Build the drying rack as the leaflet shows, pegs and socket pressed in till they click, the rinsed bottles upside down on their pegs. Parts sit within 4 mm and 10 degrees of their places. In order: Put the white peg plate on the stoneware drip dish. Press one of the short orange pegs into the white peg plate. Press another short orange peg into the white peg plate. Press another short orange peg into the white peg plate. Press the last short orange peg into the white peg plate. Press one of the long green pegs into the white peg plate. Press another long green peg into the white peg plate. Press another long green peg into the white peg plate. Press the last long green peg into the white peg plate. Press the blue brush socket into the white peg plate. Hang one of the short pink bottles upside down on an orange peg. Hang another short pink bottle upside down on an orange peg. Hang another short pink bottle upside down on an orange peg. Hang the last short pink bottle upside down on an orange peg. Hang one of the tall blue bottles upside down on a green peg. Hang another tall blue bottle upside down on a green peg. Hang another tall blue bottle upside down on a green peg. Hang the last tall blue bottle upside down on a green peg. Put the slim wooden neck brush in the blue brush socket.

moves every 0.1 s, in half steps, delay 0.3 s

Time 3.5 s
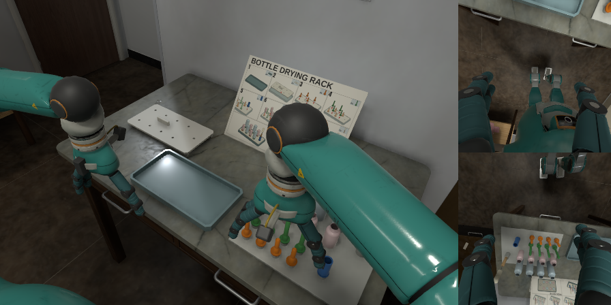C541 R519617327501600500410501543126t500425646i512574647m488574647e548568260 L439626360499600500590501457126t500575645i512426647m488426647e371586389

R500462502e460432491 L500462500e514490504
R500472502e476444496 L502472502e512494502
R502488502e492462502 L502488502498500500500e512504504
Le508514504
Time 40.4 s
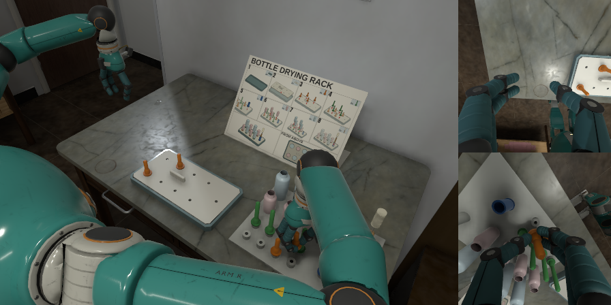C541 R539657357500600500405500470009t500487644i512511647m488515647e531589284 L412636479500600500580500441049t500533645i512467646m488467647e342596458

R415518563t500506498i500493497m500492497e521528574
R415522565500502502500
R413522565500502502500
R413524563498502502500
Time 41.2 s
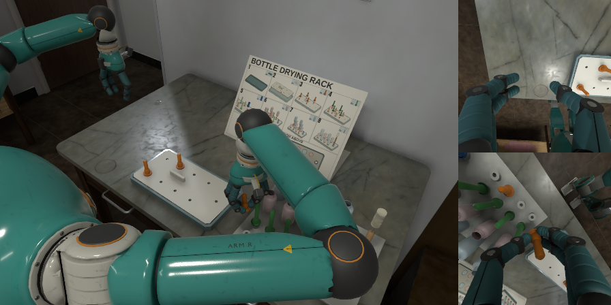C541 R508653380499600499404499472009t500487644i512511647m488515647e537599312 L412636479500600500580500441049t500533645i512467646m488467647e342596458

R415522563
R415524563500502502500
R415522563t500507497
R415522561500502502500t500506498
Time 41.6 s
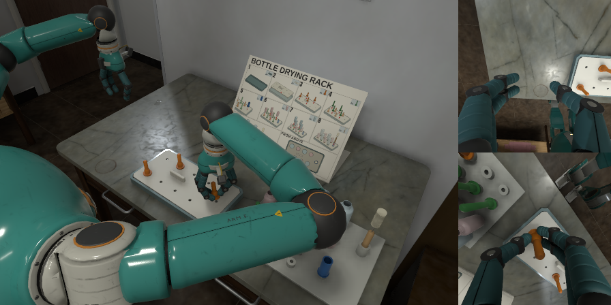C541 R489658394498600499403498474009t500487644i512511647m488515647e534605334 L412635479500600500580500441049t500533645i512467646m488467647e342596458

R425528555
R441540543502502500500t500507497i500492497m500491497
R462536526502502500500t500509496m500490496
R484518510t500510496i500491496m500489496
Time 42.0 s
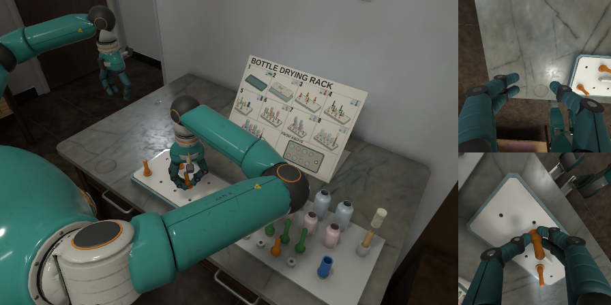C541 R470663408497600499403497476009t500487644i512511647m488515647e524611355 L412636479500600500580500441049t500533645i512467646m488467647e342596458

Rt500508497m500490496
Rt500506498i500493497m500492497
hold
R500504498
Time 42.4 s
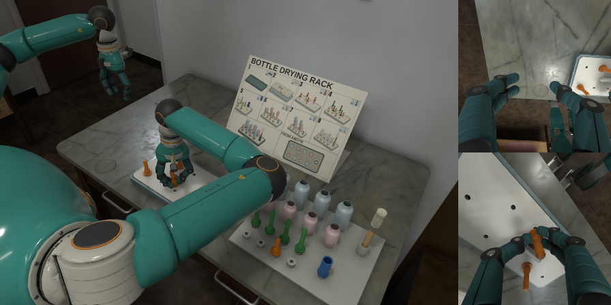C541 R461669414497600499403497477009t500488644i512511647m488515647e517615363 L412636479500600500580500441049t500533645i512467646m488467647e342596458

R498510496
R498514494
R498518494
R500518498
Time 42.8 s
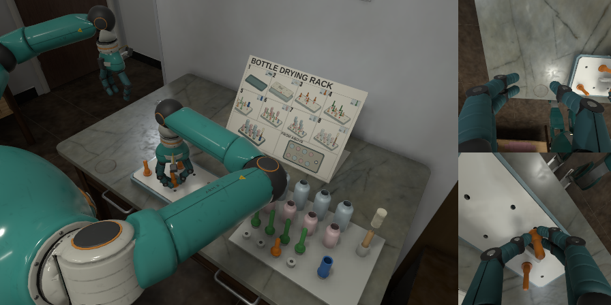C541 R461670414497600500403497477009t500487644i512511647m488515647e517616363 L412636479500600500580500441049t500533645i512467646m488467647e342596458

R502518500
R504520502m500491497
R504524502500500498500t500508497i500492497
R504524502t500509497i500491497m500489496
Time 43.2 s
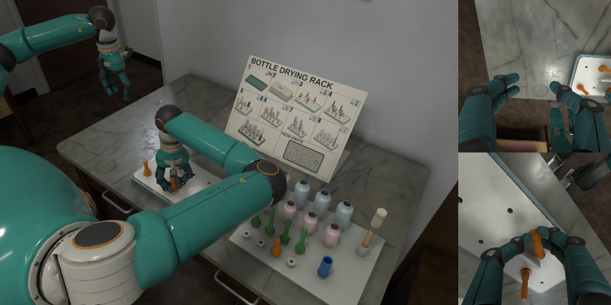C541 R460673413497600500403497477009t500487644i512511647m488515647e517618362 L412636479500600500580500441049t500533645i512467646m488467647e342596458

R502522502t500509497
Ri500490496
hold
hold
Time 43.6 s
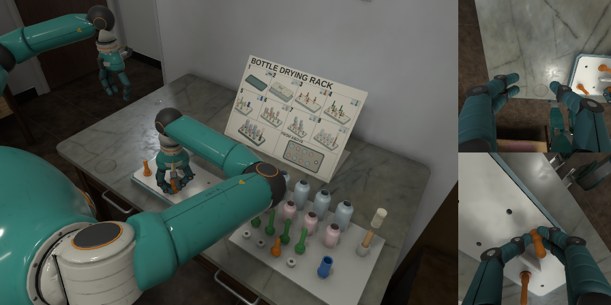C541 R460675413497600500403497476008t500488644i512512647m488516647e517619362 L412635478500600500580500441049t500533645i512467646m488467647e342596458

R502512500t500507497i500493497m500491496
R502508500t500497500i500502499m500500499
R502504500t500487501i500513500m500509499
R502494500t500483502i500516501m500513500e502488502
R502456500t500484501i500515500m500514500
R504418498500502500500t500492500i500508500m500508500
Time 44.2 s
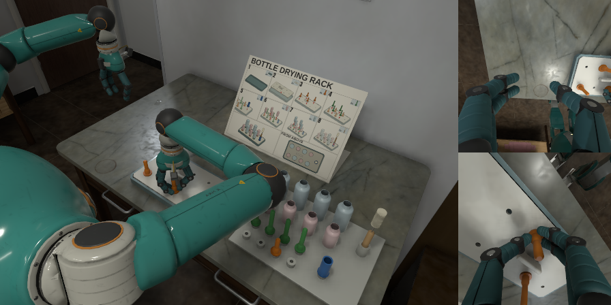C541 R461675413497600500403497476011t500486644i512512646m488516646e517619362 L412636479500600500580500441049t500533645i512467646m488467647e342596458

R518408488500506500500m500502500
R540422471500510500500
R563452455500516500500t500501500
R581478441498520500500
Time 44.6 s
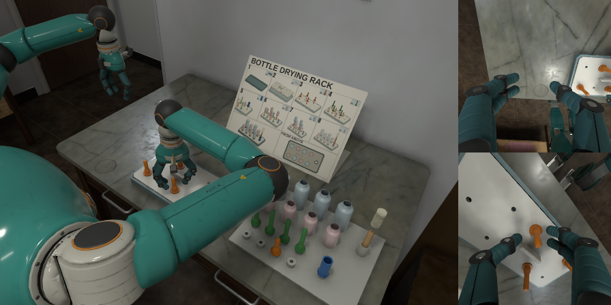C541 R462664412497600500403497478041t500470645i512528646m488529646e519611361 L412635479500600500580500441049t500533645i512467646m488467647e342596458

R587492437498522500500e551482405
R589492437500524498500
R587492437498522498500
R587492437498522498500
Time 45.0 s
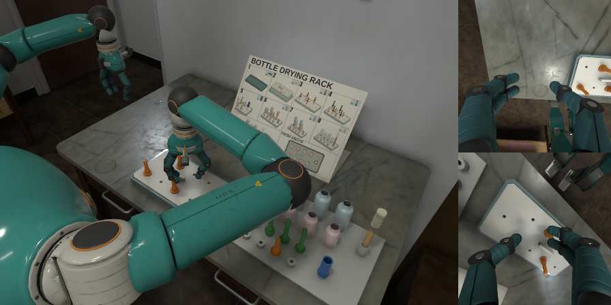C541 R477655402498600500400498491040t500471645i512528647m488528646e530606344 L412636479500600500580500441049t500533645i512467646m488467647e342596458

R589492437498524498500
R587492437498522498500
R589492437500522498500
R587490437500522498500
